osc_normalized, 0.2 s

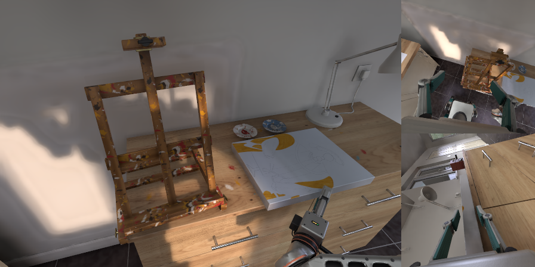R 433 -516 19, 60 -80 0, 0 0 -100, 48. L 467 95 588, 51 4 -86, 8 -100 0, 122. Camera 124 -23 601, 77 -21 -60, -26 -96 0

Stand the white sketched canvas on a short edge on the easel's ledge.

[0.013, 0.003, 0.002, 0.000, 0.000, 0.000, 0.33, 0.000, 0.000, 0.000, 0.000, 0.000, 0.000, -0.70]
